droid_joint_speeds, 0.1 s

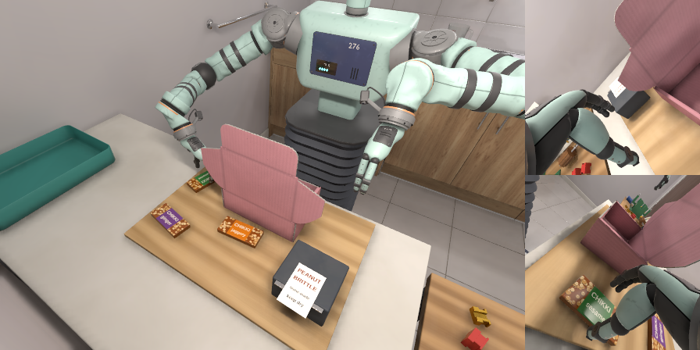R joints 39 50 -29 90 111 -87 -23, 495 -222 50, 0 0 -100, 25 97 0, 68, tips 13 -1 104, 18 79 105, 4 80 105. L joints 71 75 -56 130 90 -97 102, 454 208 210, 0 0 -100, -100 0 0, 69, tips 13 1 105, 18 -80 105, 4 -80 105. Torso joints 287. Base. Camera 940 244 600, -64 -38 -67, -53 85 2

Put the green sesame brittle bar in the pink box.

[-0.04, -0.12, -0.02, -0.20, -0.02, 0.03, -0.24, 0.30, -0.001, 0.054, -0.003, 0.000, -0.049, -0.003, 0.000, -0.049, 0.000, 0.00, 0.00, 0.00, 0.00, 0.00, 0.00, 0.00, 0.15, 0.000, 0.000, 0.000, 0.000, 0.000, 0.000, 0.000, 0.000, 0.000, 0.000, 0.000, 0.000, 0.00]
